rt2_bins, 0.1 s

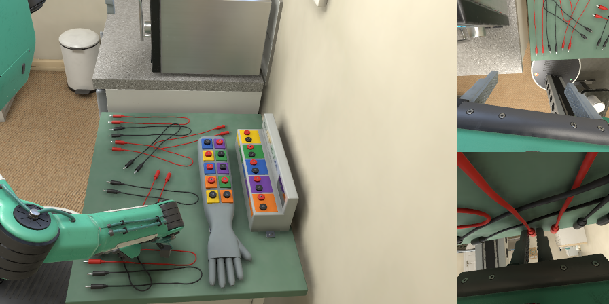R 420 -233 15, -79 -12 -59, 16 -99 -1, 13. L 320 328 412, 0 0 -100, 0 -100 0, 110. Camera 731 -821 931, -3 74 -67, 99 12 10

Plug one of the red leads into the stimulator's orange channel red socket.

0 128 128 128 128 128 128 255 128 128 128 128 128 128 0
